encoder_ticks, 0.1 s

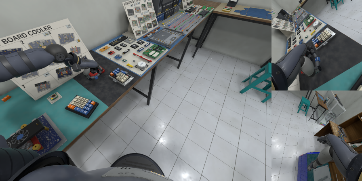R joints 89 146 -78 110 -99 66 -156, 109 -700 1007, 0 0 -100, 53 -85 0, 96, tips 15 -12 123, 21 106 124, 4 106 125, -13 107 122, -28 104 102. L joints 96 75 -102 109 89 -47 0, 518 308 910, -1 0 -100, -83 56 1, 5, tips 18 -33 106, 19 -60 108, 7 -44 65, -10 -42 58, -22 -42 52. Torso joints 633. Base. Camera 125 12 1338, 61 10 -78, 16 -99 0
3055,3713,1165,3296,919,2802,271,96,15,-12,123,21,106,124,4,106,125,-13,107,122,-28,104,102,3141,2896,887,3292,3065,1512,2053,5,18,-33,106,19,-60,108,7,-44,65,-10,-42,58,-22,-42,52,633,0,0,2048

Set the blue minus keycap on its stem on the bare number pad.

3051,3711,1176,3293,926,2809,269,96,15,-12,123,21,106,124,4,106,125,-13,107,122,-28,104,102,3166,2774,860,3222,3031,1528,2150,0,18,-35,105,19,-56,106,7,-44,65,-10,-42,58,-22,-42,52,627,0,0,2048
